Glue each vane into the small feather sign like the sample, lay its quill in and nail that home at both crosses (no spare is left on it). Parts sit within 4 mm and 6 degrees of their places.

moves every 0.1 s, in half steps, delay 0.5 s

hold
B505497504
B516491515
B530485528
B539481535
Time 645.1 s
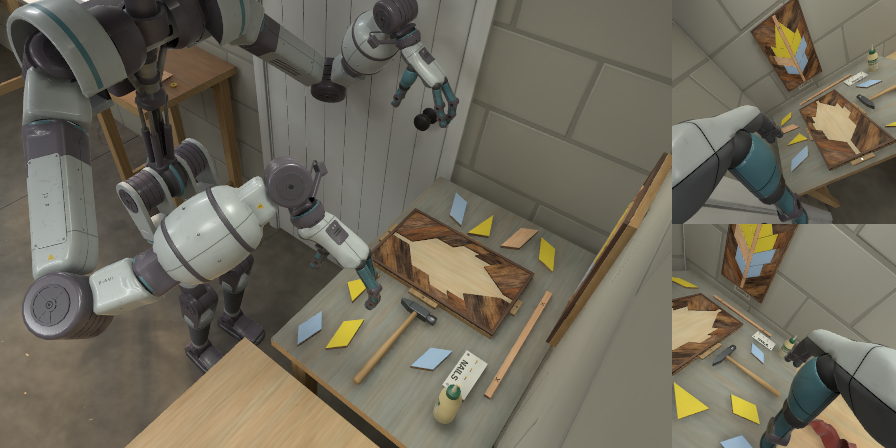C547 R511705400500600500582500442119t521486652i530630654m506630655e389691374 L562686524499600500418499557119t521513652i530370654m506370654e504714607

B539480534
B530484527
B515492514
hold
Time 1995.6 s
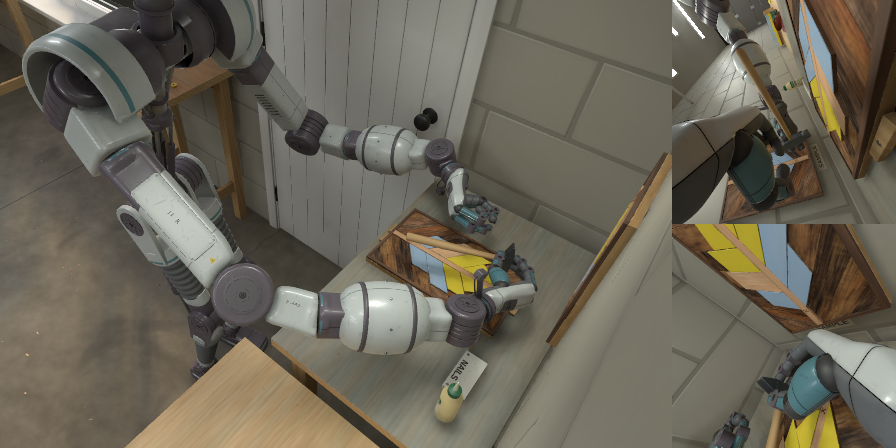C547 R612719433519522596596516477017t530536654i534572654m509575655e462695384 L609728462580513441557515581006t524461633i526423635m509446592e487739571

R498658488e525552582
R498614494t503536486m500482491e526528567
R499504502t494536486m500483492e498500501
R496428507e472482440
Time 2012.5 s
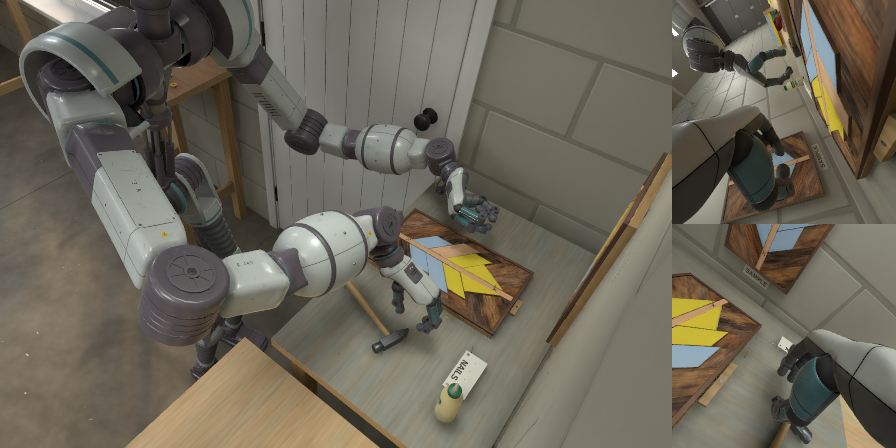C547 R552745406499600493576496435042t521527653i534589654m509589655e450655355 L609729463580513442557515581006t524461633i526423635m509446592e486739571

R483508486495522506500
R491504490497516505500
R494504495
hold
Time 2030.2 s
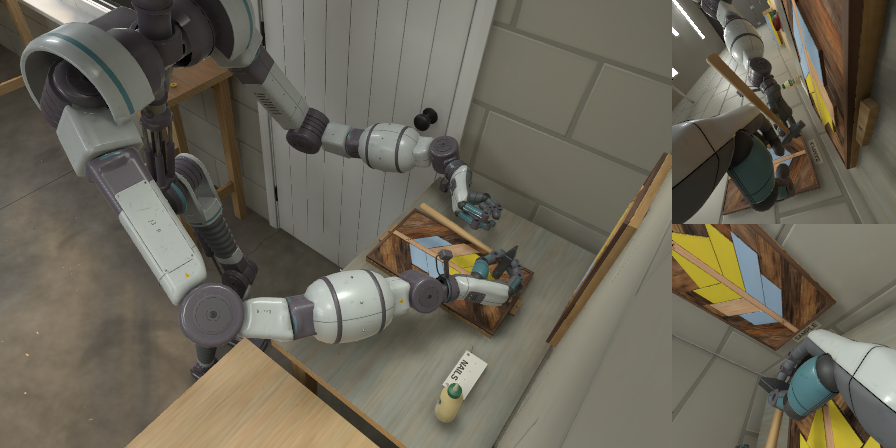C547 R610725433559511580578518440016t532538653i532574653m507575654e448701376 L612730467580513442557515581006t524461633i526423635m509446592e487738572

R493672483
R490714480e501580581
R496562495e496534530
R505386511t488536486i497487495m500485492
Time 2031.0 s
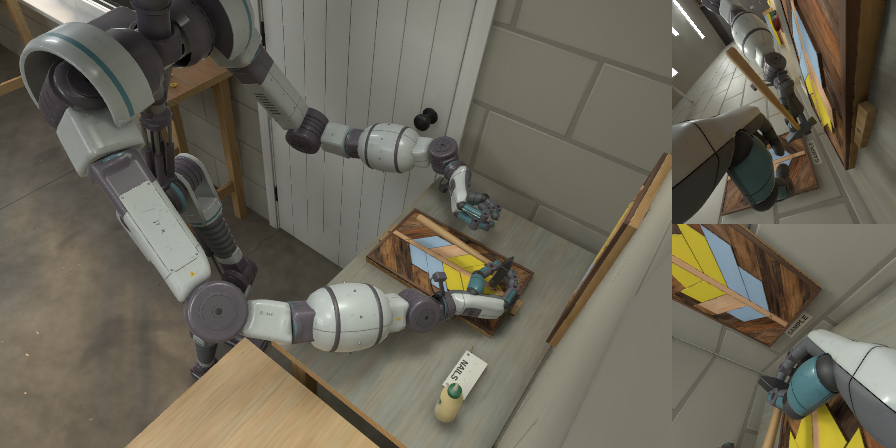C547 R610744432558502582580517443015t543538652i534574653m508573654e448711386 L612730467580513442557515581006t524461633i526423635m509446592e487738572

R496686480t498535486
R492690481
R498522499t500535486
R503368510t489536486i499486495m499484493
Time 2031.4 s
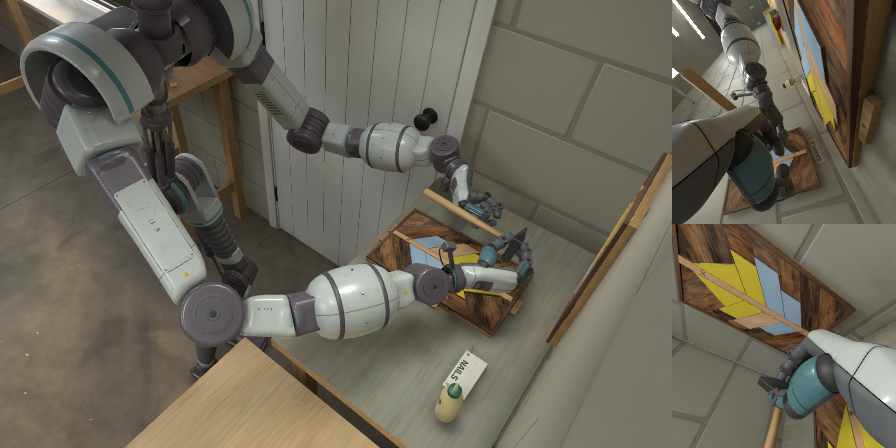C547 R610715434559504581579517442016t533539653i532575654m509576654e449700376 L612730467580513441557515581006t524461633i526423635m509446592e487738572

R508306519
R506364513
R497494503t495535485m500482491
R495624489
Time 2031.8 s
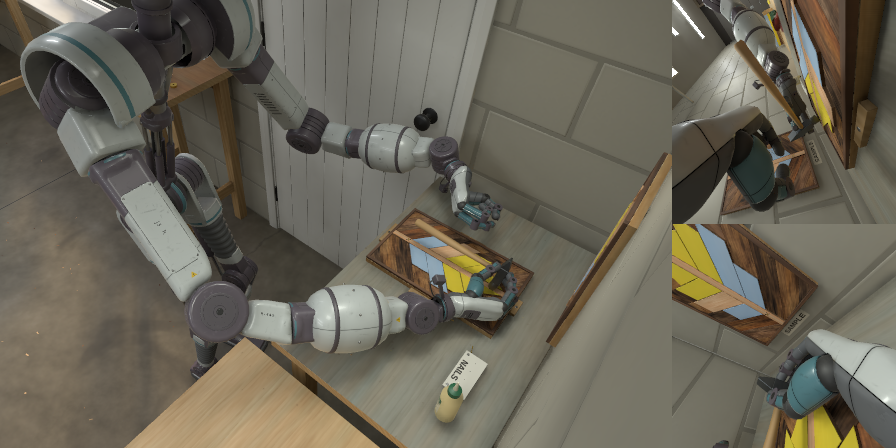C547 R610743432558502582580517443015t539538653i532574653m508574653e448710385 L612730467580513442557515581006t524461633i526423635m509446592e487738572

R496698478
R493664483t497535485
R499484502
R504348513t489536486m499484493
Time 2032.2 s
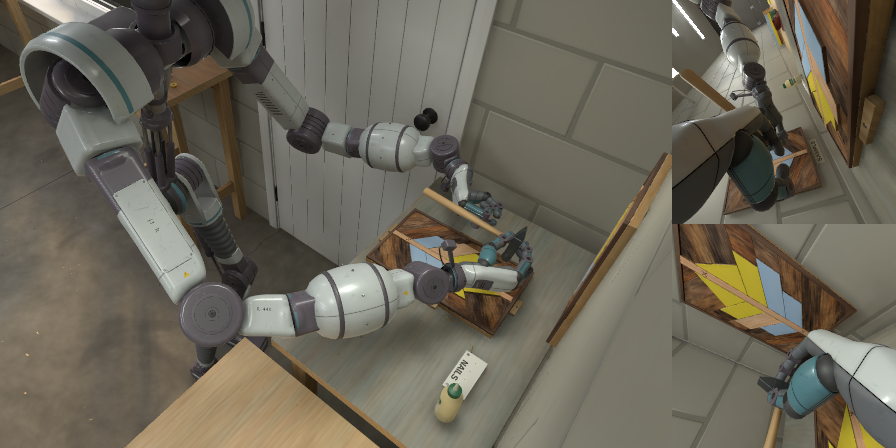C547 R610716434559504581579517442016t533539653i533575654m507576654e448701377 L612730467580513441557515581006t524461633i526423635m509446592e487738572

R510308518
R503384512t496535486
R494526502
R495642485t498535486m500482492
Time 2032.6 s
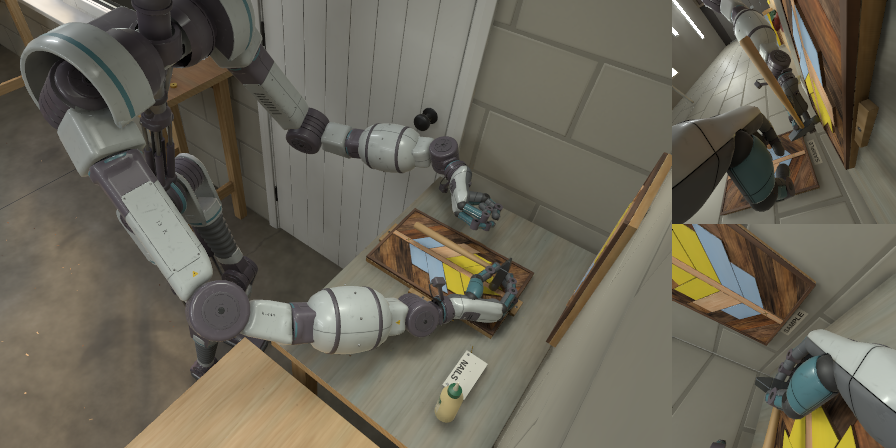C547 R610743432558503581580517443016t538538653i533574654m508575654e448710384 L612730467580513442557515581006t524461633i526423635m509446592e487738572

R495708476e501580579
R494630487e500554556
R501444510e495488483
R505328517t489536486m499483492e497432428
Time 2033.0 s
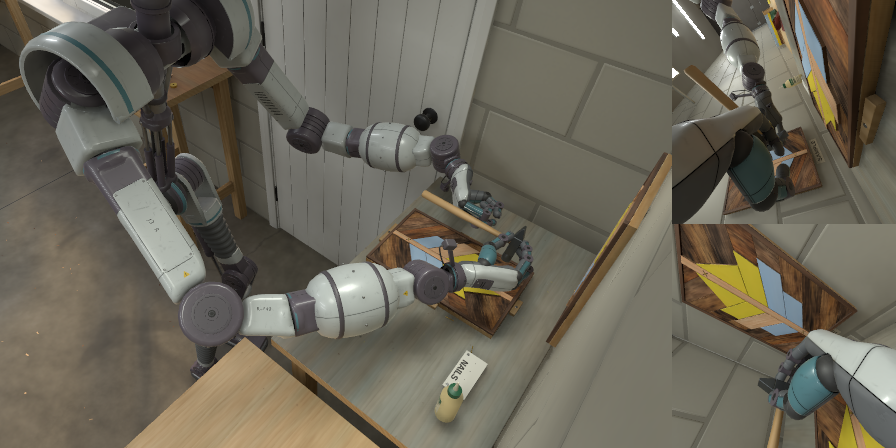C547 R610716435558504581579518442016t532538653i533574654m507576654e448702377 L611730468580513441557515581006t524461633i526423635m509446592e487738572

R508348514e504438444
R497488503t497536485
R491592497
R498588492
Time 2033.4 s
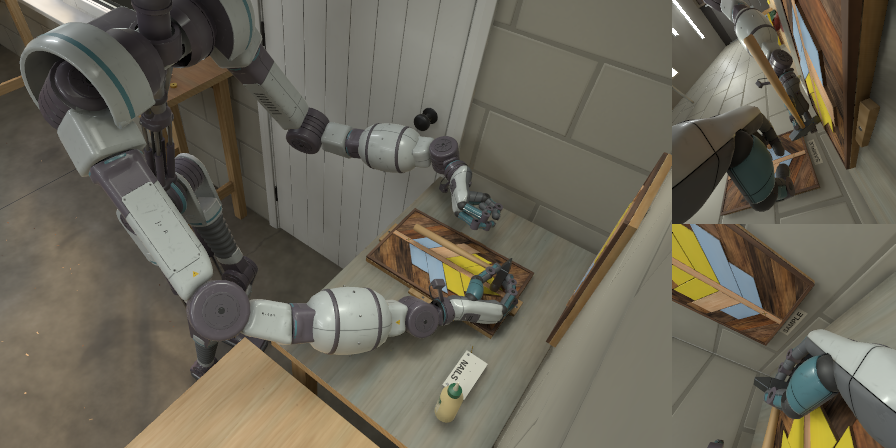C547 R610743431558504581580517442017t537537653i533574654m508576654e448710385 L612730467580513442557515581006t524461633i526423635m509446592e487738572

R502542493t499536485m500481491
R497532497e499514519
R494524500t500536485e496516516
Re500508506
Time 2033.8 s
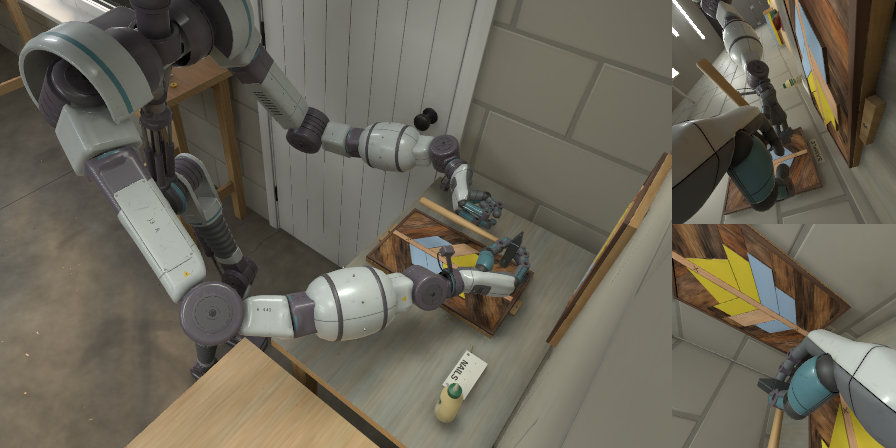C547 R609728433558505581579518442017t531538653i533574654m508576655e448706380 L611731468580513442557515581006t524461633i526423635m509446592e487738572

Rt501536485i498485494
hold
R500502500t502536485
hold
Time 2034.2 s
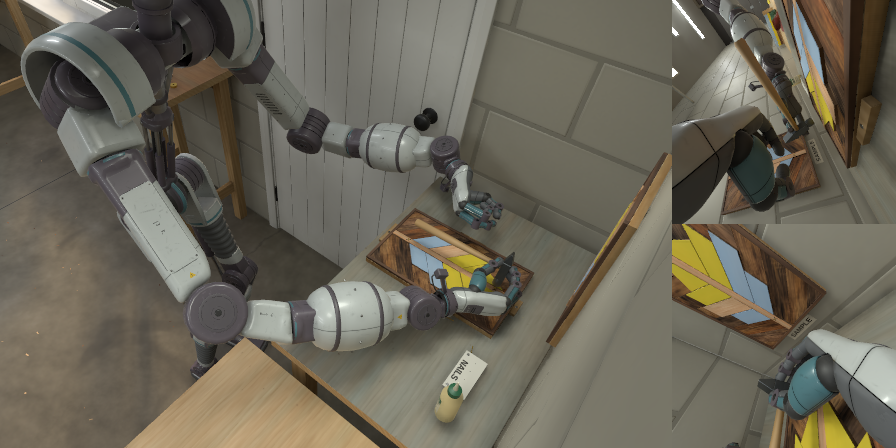C547 R610738432558504581580517442017t531538653i533574654m509577655e448710384 L612731467580513442557515581006t524461633i526423635m509446592e487738572

hold
R500480500t502536485i497485494
R500452500
R493436498496496499500t503536485
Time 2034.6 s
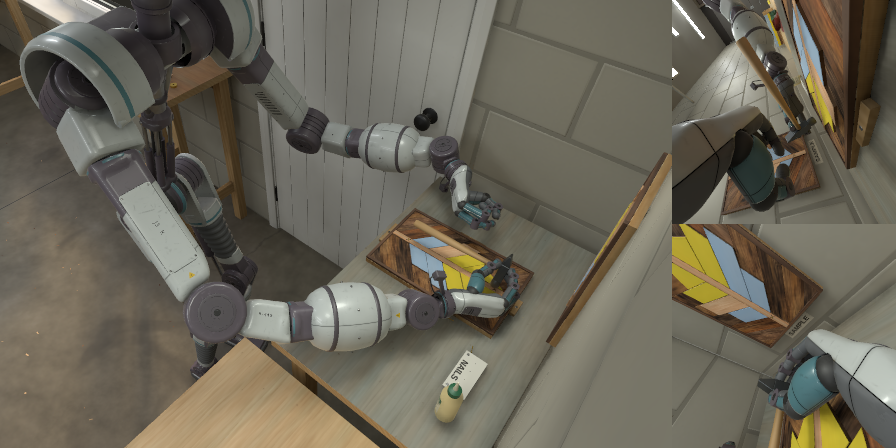C547 R610738432558504581580517442017t532538653i533574654m509576654e447710384 L612731467580513442557515581006t524461633i526423635m509446592e487738572

R482446497489486497500
R476462490482480495500
R471474488479476494500
R467482489477474494500t503536485m499484492e511414447
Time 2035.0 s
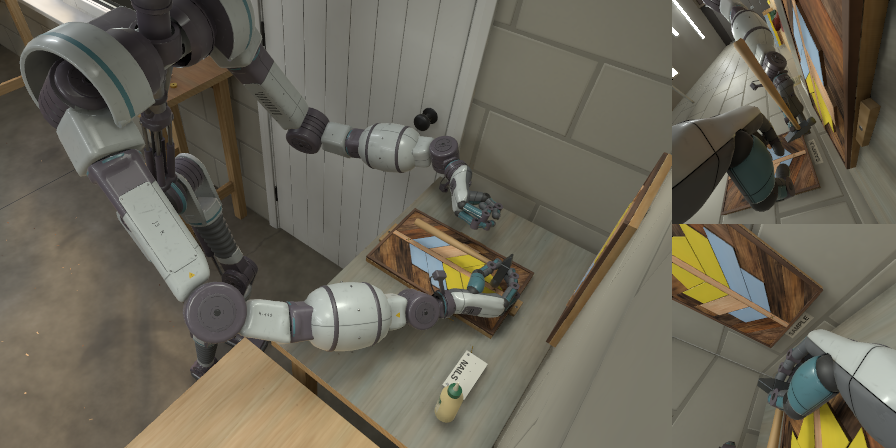C547 R610736432558504581579517442016t533538653i533574654m509576654e447708382 L612731467580513442557515581006t524461633i526423635m509446592e487738572

R467484489475472493500
R467482489475472493500
R467486489475472495500
R467488487475472495500
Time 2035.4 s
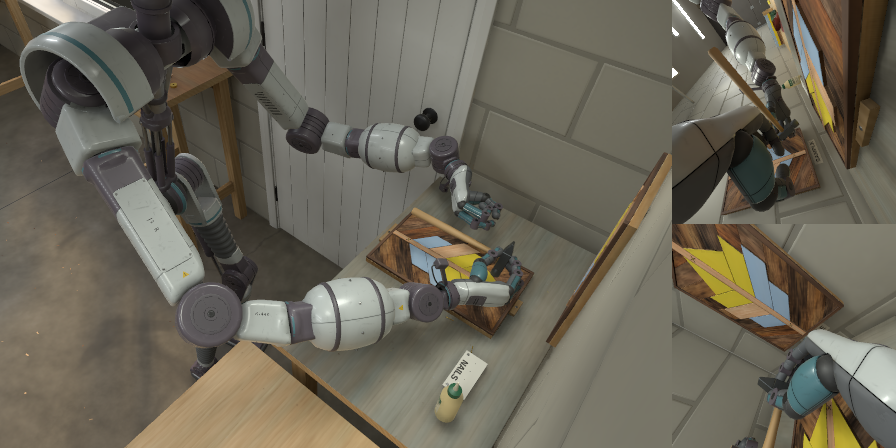C547 R606725431551510586585509449016t534538653i532574654m509575654e448695371 L612730467580513442557515581006t524461633i526423635m509446592e487738572

R467488489475472493500
R468492491475472493500
R468494491474472495500t503536485i498484494
R468496491474472495500
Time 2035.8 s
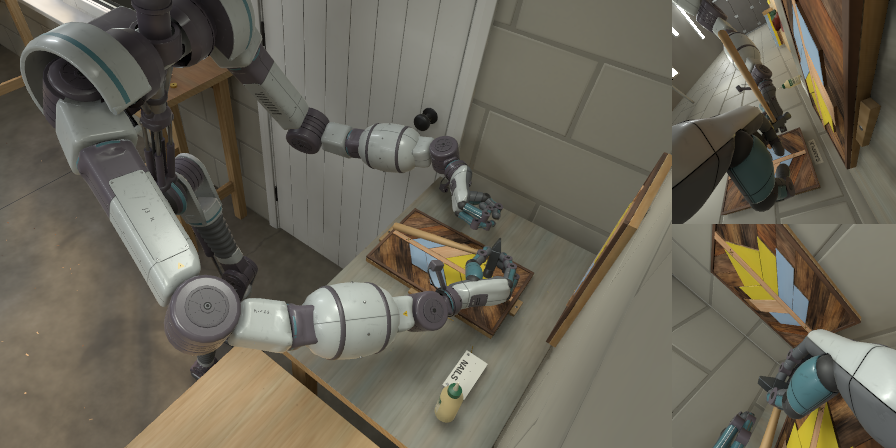C547 R598723430535524591594496465015t535538653i532574654m509574654e450679363 L612730467580513442557515581006t524461633i526423635m509446592e487738572

R468496491475472493500
R469498493475472493500
R469500493475472495500
R469502493475472495500t500535485m499488494
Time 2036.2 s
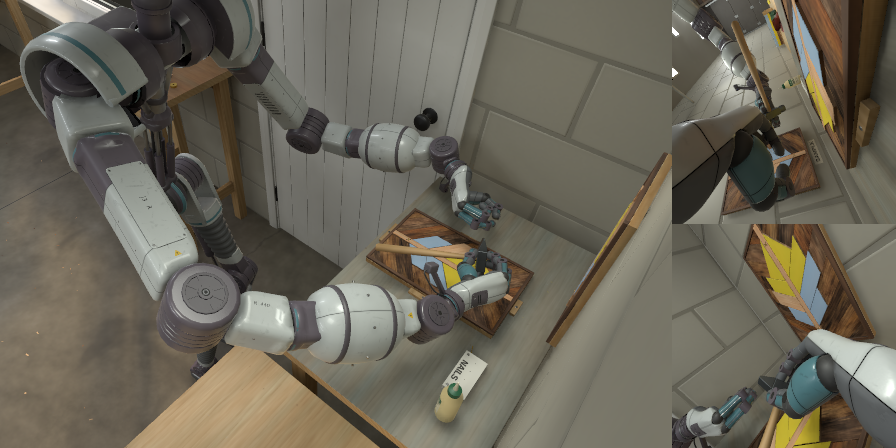C547 R591722428519539590598485486015t536538653i532574654m509574654e451667359 L612731467580513442557515581006t524461633i526423635m509446592e487738572

R467508493475472495500
R467512493475472493500
R467514493475472493500
R467516493475474493500
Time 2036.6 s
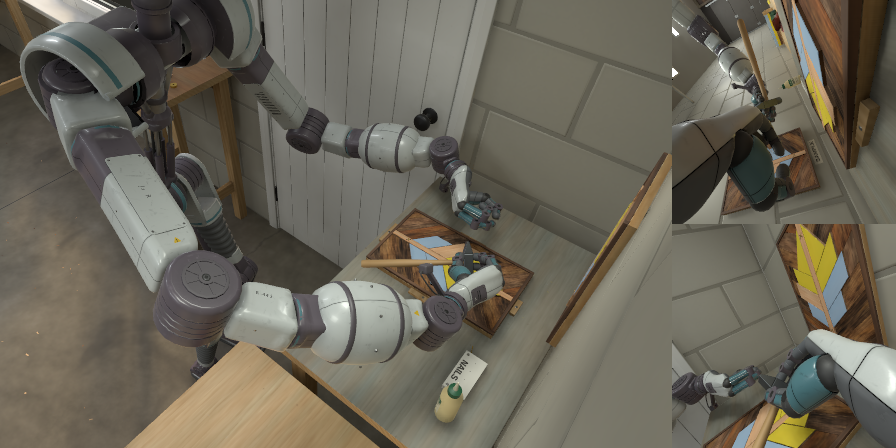C547 R583722426504555584597479509014t538539653i532574654m509572653e453658358 L612731467580513442557515581006t524461633i526423635m509446592e487738572

R467514495474474495500
R467516495474474495500
R468518497475472493500
R465524496475472493500
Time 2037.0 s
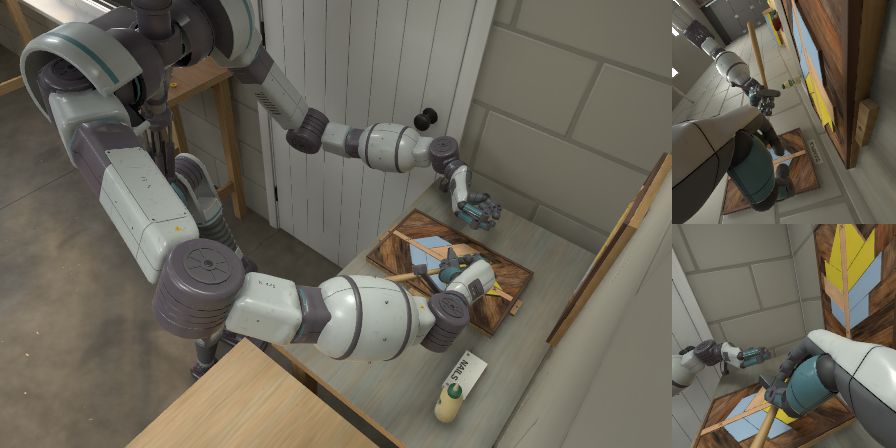C547 R576725424493569572592477532013t539539653i532575654m508572653e455653358 L612730467580513442557515581006t524461633i526423635m509446592e487738572

R465524496475474495500
R467526495475474495500
R466530498475474493500
R464530498473474493500
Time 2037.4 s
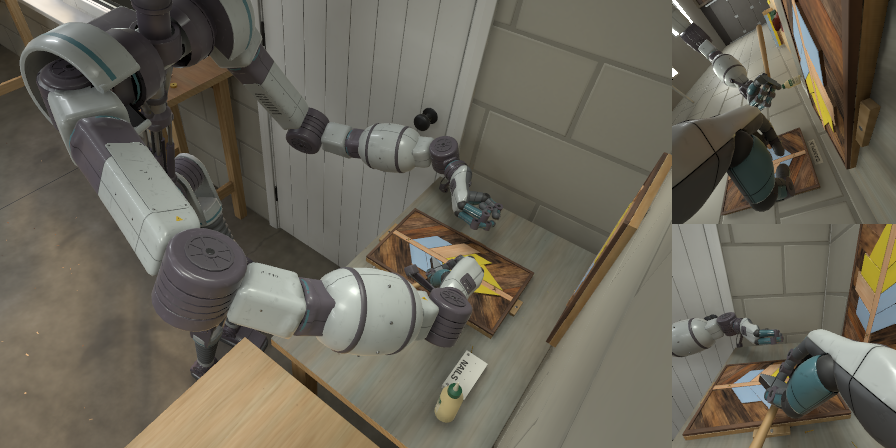C547 R568729422485582555583480552013t539539652i532575654m508571653e456647358 L612730467580513442557515581006t524461633i526423635m509446592e487738572

R466528498474474495500
R470524498478476496500t497534486i498483493m500490495
R477520499484482496500
R487524498489490499500
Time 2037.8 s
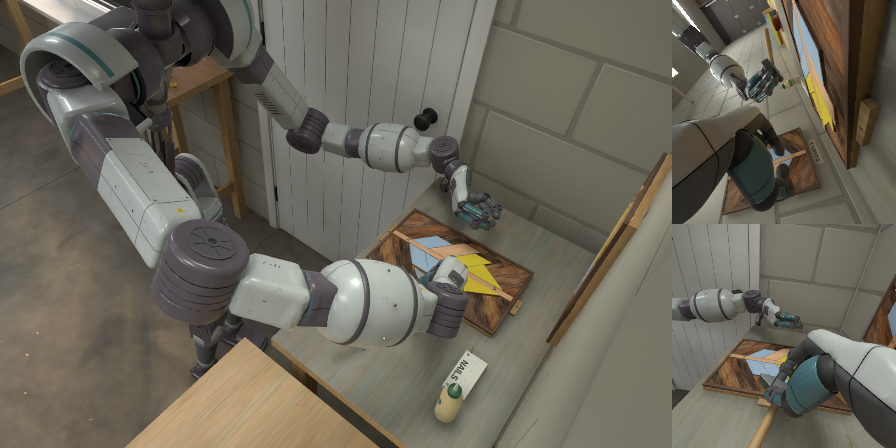C547 R561736420481591537569486571013t540540652i532575654m508571653e457643358 L612730467580513442557515581006t524461633i526423635m509446592e487738572

R495534497
R498542501
R500542500498500501500
R502530501
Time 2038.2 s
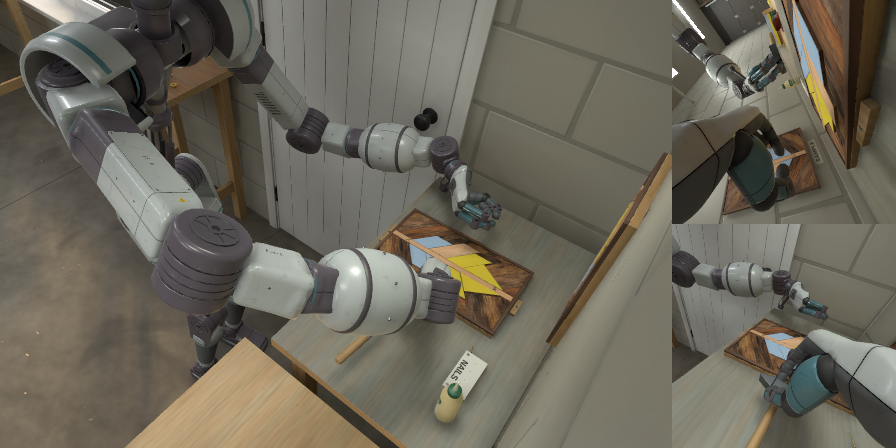C547 R554743419481597517555496583012t540540652i532575653m508571653e458639359 L612730467580513442557515581006t524461633i526423635m509446592e487738572

R501518502
R498514501t495533487
R500512500
R500508500
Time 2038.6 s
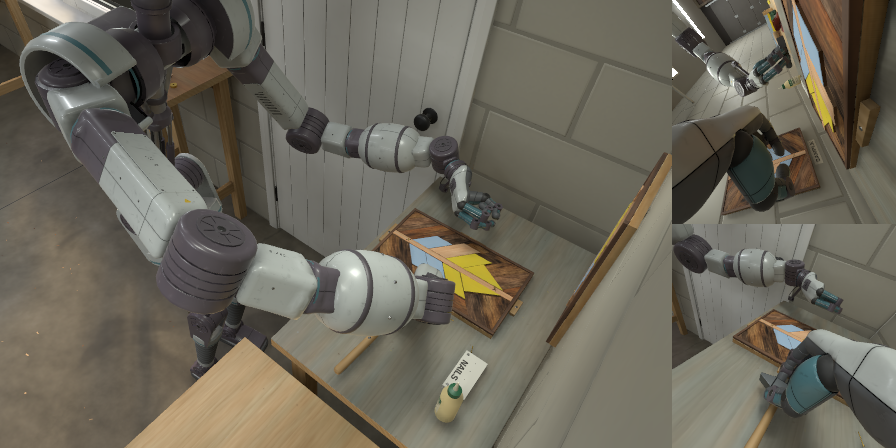C547 R553751418481597514553498585012t540540652i531575653m509571653e460643360 L612731467580513442557515581006t524461633i526423635m509446592e487738572

hold
hold
hold
R500500500
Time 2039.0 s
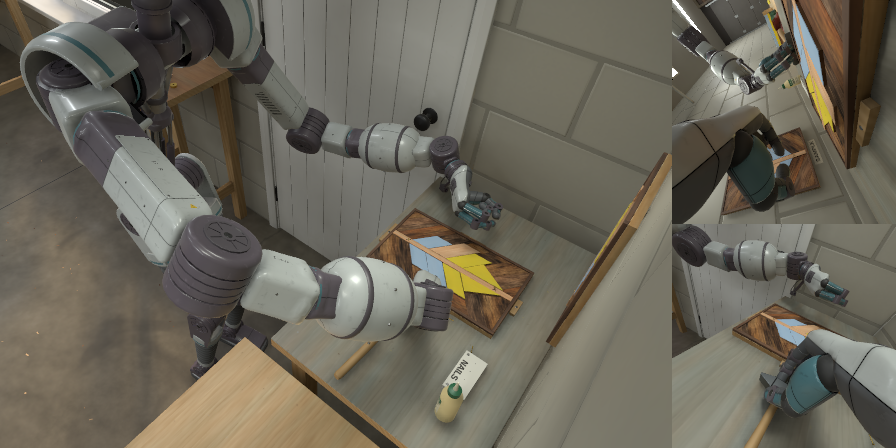C547 R553755418481597513553498585012t540540652i531575653m509571653e460646361 L612730467580513442557515581006t524461633i526423635m509446592e487738572

R500502500500500500500t496526491i500487496m499493497
Rt498509498i500495499m500498499
Rt500499500i499500500m500501500
Ri499501500
Rm500501500
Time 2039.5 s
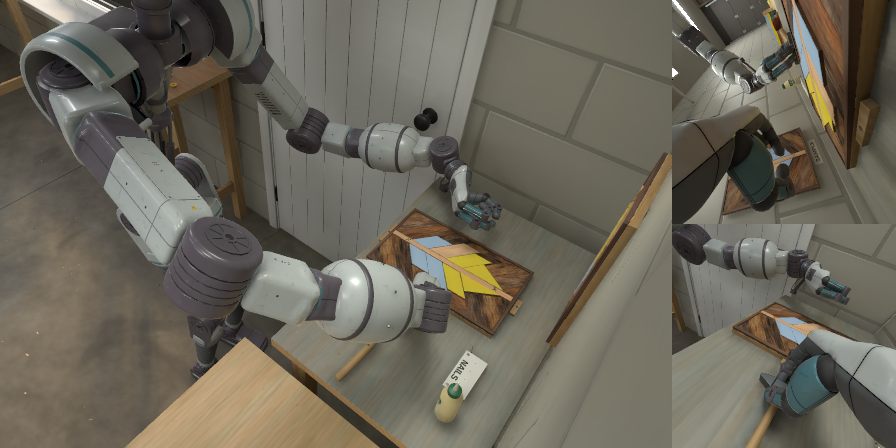C547 R553756418482597513553498585012t540540652i531575653m509571653e460646361 L612730467580513442557515581006t524461633i526423635m509446592e487738572

Rt499500500i500501500m500501500
Rt499498500i500503500m500504500
Rt493493500i501509500m500511501
Rt489488500i502512500m500516501
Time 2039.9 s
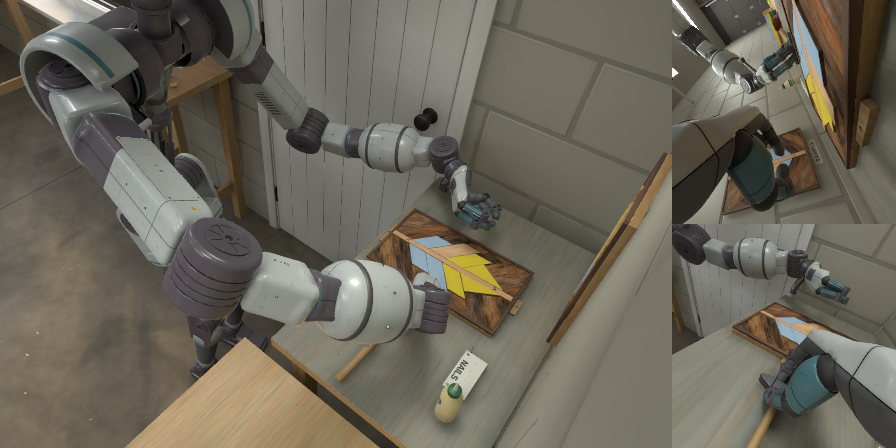C547 R553756418482597513553498585016t541537653i531576654m508572653e460646361 L612730467580513442557515581006t524461633i526423635m509446592e487738572

Rt486486501i502511501m501516502
Rt484488501i501506501m501512502
Rt483493499i501501500m501508501
Rt485496499m500506501
Rt489499499i500499500m500504501
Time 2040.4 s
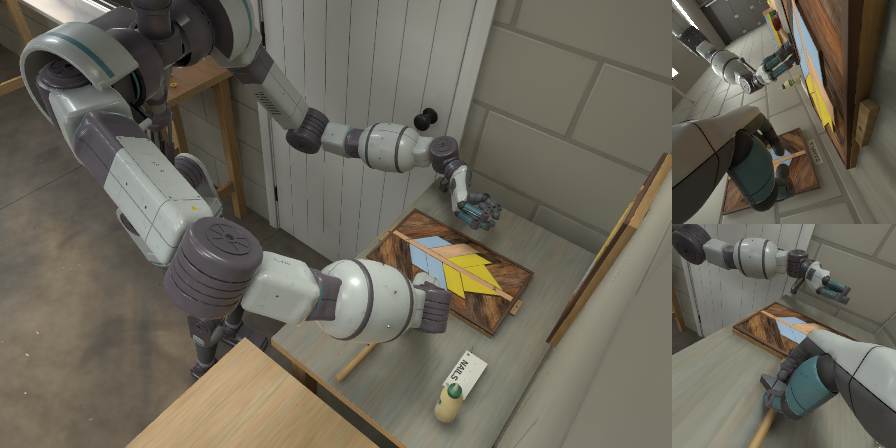C547 R553756418481597513553498585031t536532652i532585654m508582653e461646361 L612730468580513442557515581006t524461633i526423635m509446592e487738572

Rt494501499m500502501
Rt498502500m500501501
Rt501503500m500500501
Rt504503501m500500501
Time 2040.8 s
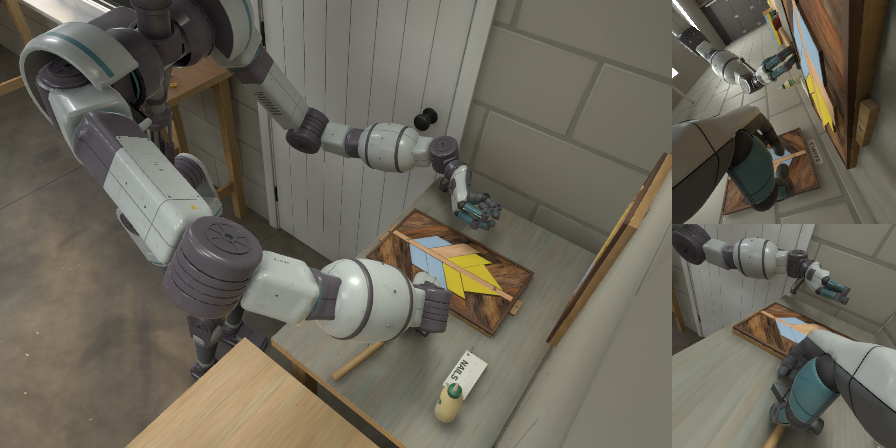C547 R553756418482597513553498585049t517522652i534590654m509593654e460646361 L612730467580513442557515581006t524461633i526423635m509446592e487738572

Rt507503501m499499501
R500502500t507502501
R500486500m499499500
R499470498t502501500m500498500
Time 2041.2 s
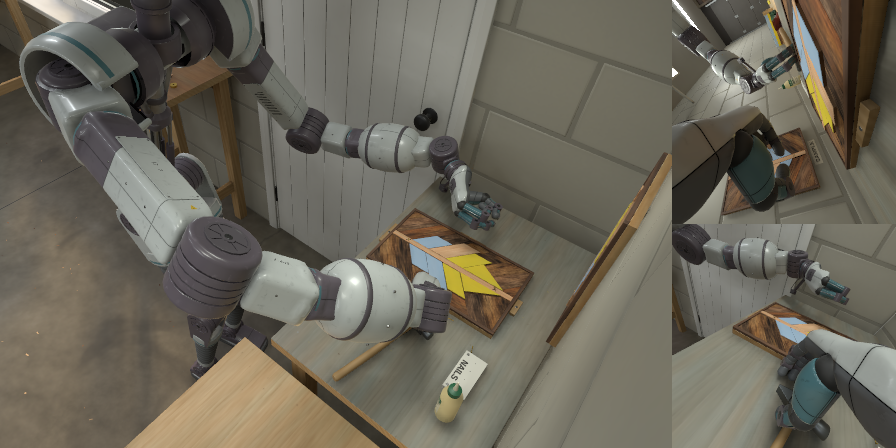C547 R553756418482597513553498585047t513523652i533589654m510593654e460646361 L612730467580513442557515581006t524461633i526423635m509446592e487738572

R500462500496502495500
R496470501493504490500
R491478505489508484500
R490482503488510481500
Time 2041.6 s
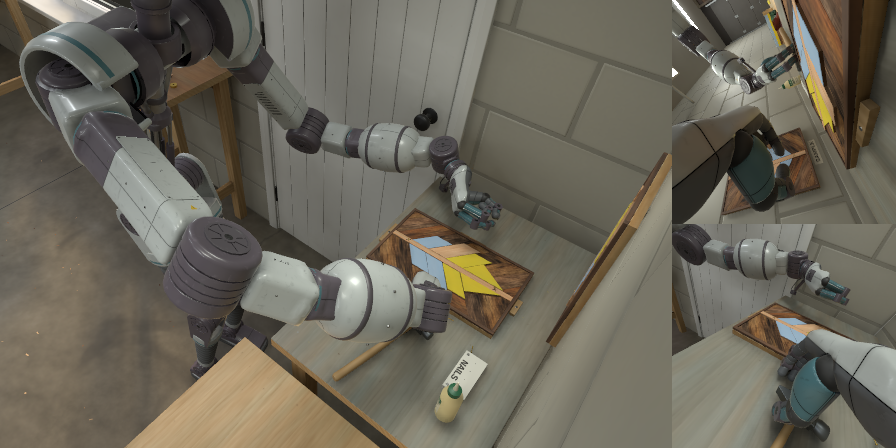C547 R553755418482597513553498585044t521526653i533589654m509592655e460646361 L612731468580513442557515581006t524461633i526423635m509446592e487738572

R491484505487510477500
R491486505487508477500
R493488504490506482500
R495490504492506488500
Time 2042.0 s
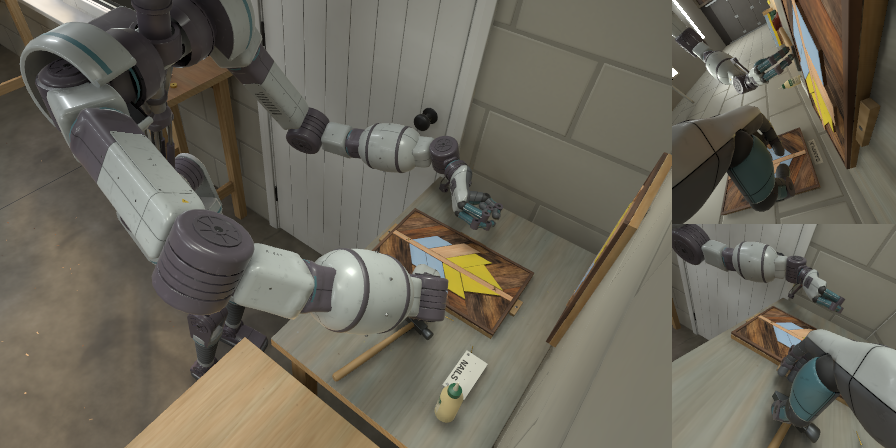C547 R552749418489599509555499583042t521527653i533589654m509590655e457637358 L612730468580513441557515581006t524461633i526423635m509446592e487738572

hold
hold
hold
hold
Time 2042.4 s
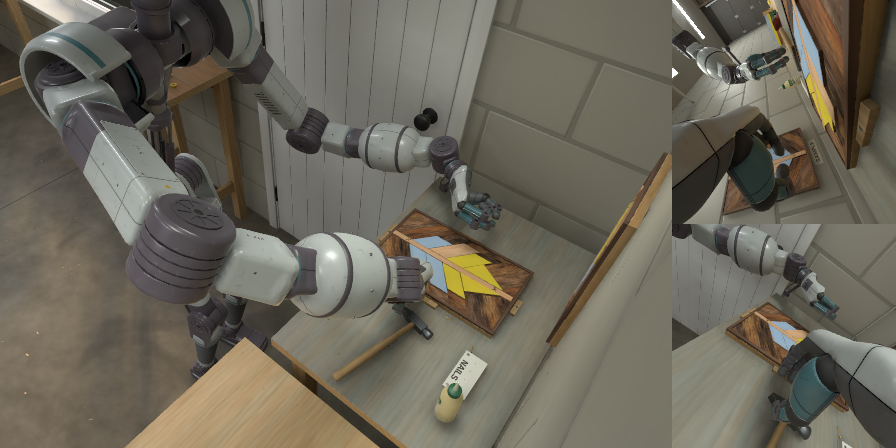C547 R551745419505600501560496580042t521527653i533589654m509590655e453627356 L612730467580513441557515581006t524461633i526423635m509446592e487738572

hold
hold
L505498474500502500500
L512496442
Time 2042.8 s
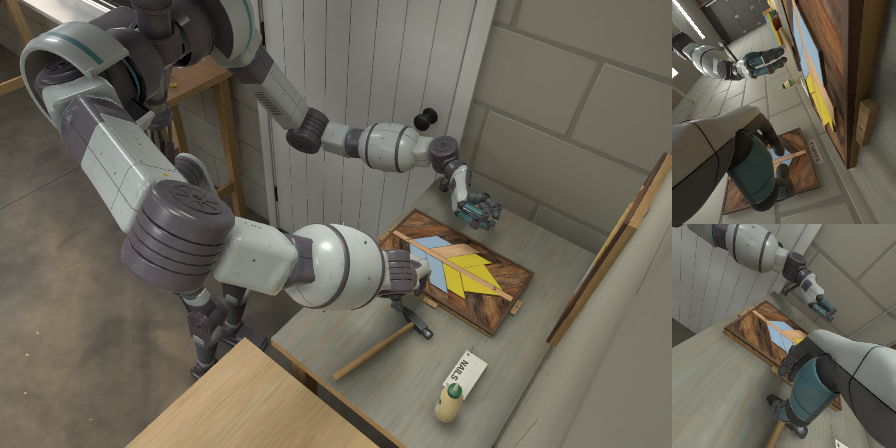C547 R551745419507600499561496579042t521527653i533589654m509590655e454624356 L612731468580513442557515581006t524461633i526423635m509446592e487738572

L517492416500502500500
L519494403500502500500e538486437
L520492398500502500500
L520492398500504500500
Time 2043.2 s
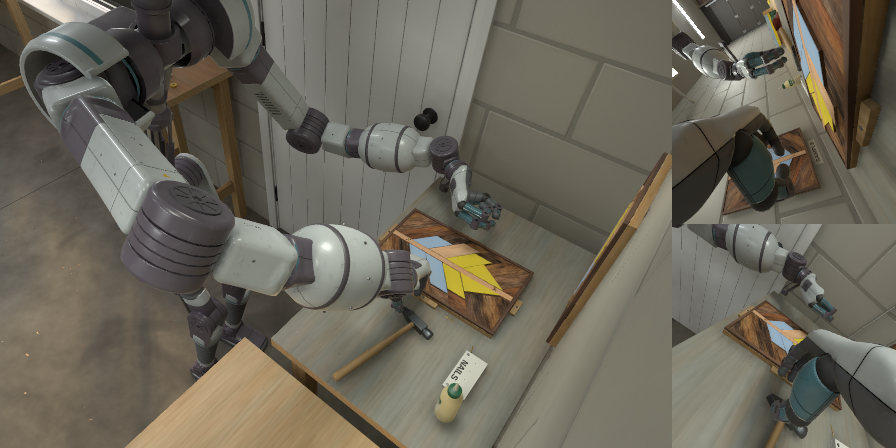C547 R551745419507600499561496579042t521527653i533589654m509590655e454624356 L612730466580513441557515581006t524461633i526423635m509446592e488738571

L516496399
L515500397501504502500
L513504398502504501500
L513506398502504499500
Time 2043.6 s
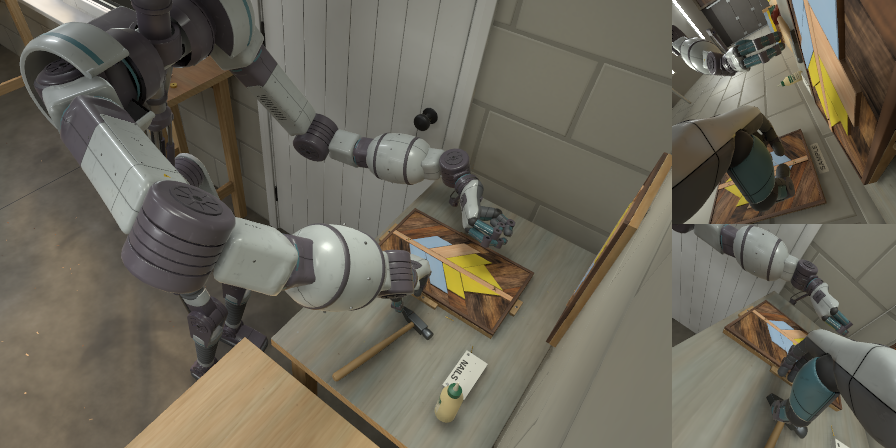C547 R551745419507600499561496579042t521527653i533589654m509590655e454623356 L616729446579512440559515580006t524461633i526423635m509446592e496735557

L513508404500504500500
L510508414500504500500
L507510439
L504514465501502502500
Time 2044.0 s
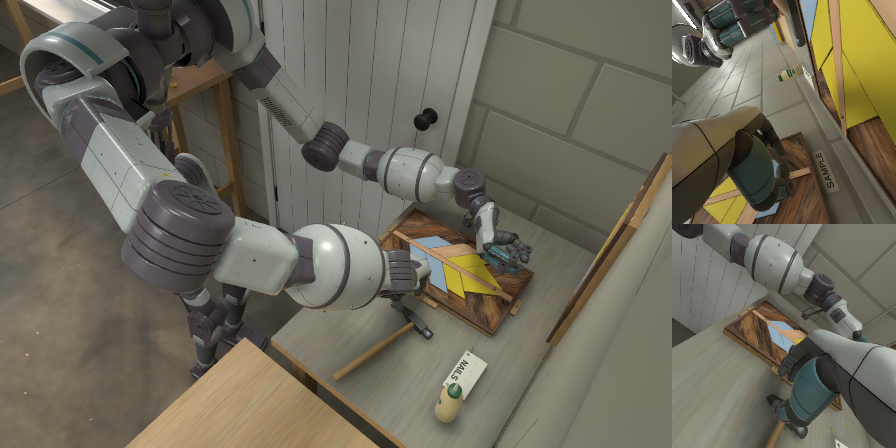C547 R551745419507600499561497579042t521527653i533589654m509590655e454623356 L620728424577513437561515577006t524461633i526423635m509446592e503730539

L502512487
hold
hold
hold
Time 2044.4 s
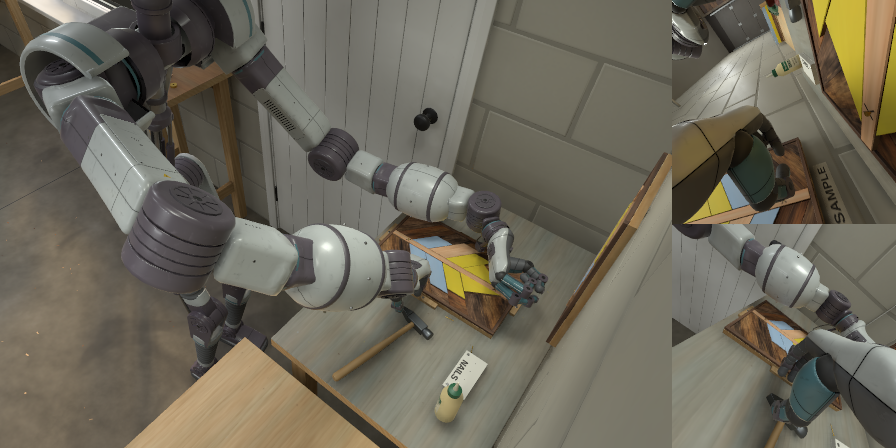C547 R551745419507600499561496579042t521527653i533589654m509590655e454623356 L623730405575512435564515576006t524461633i526423635m509446592e508723523

L487490519502496499500
L472482538500492500500e476538559
L454488562500490500500e461552587
L442494578499488498500e459550614
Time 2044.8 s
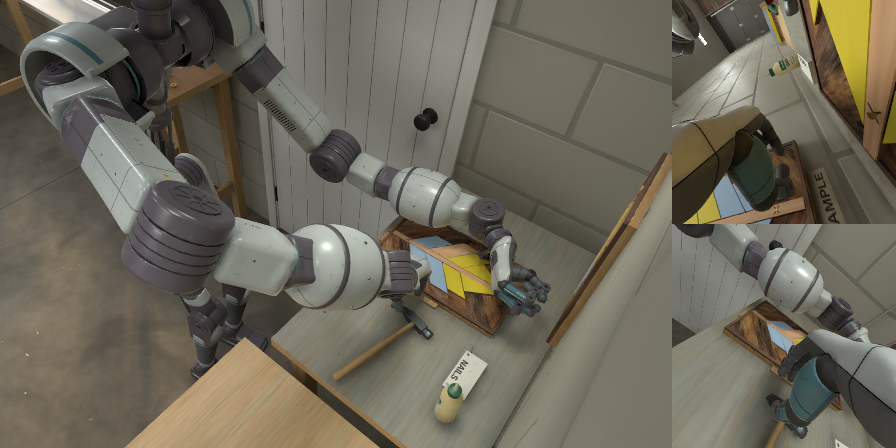C547 R551745419507600499561496579042t521527653i533589654m509590655e454623356 L623732404574513434564516575006t524461633i526423635m509446592e508722521

L433498585499486498500e454546624
L433500585498486499500e446540614
L435502582498486501500e440536599
L435500582500486500500
